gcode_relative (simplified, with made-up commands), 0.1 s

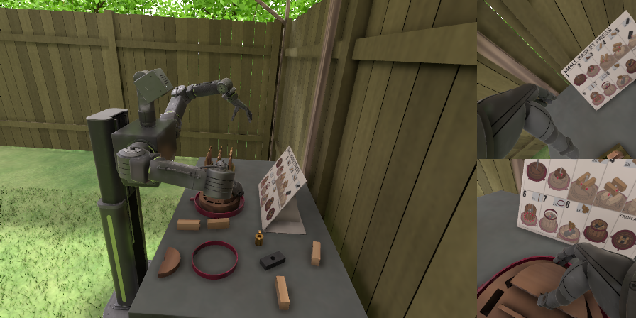R 408 108 73, -19 50 -85, 98 -1 -22, 61, tips 13 2 105, 20 76 106, 5 75 105, -9 35 48, -18 34 44. L 428 374 378, 0 0 -100, -100 0 0, 81, tips 13 10 103, 18 -89 104, 3 -90 105, -11 -90 102, -24 -88 86. Base. Camera 438 -973 715, -1 92 -39, 100 3 5

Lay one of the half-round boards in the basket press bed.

T1 G91 G1 X1.3 Y0.1 Z1.5 A0.1 B3.4 C0.0 S52.9
T1 M100 (thumb) -0.2 4.6 0.0
T1 M100 (index) 1.0 -2.1 0.0
T1 M100 (middle) 0.4 -2.3 -1.1
T1 M100 (ring) 0.1 0.3 -1.7
T1 M100 (little) 1.0 0.4 -2.0
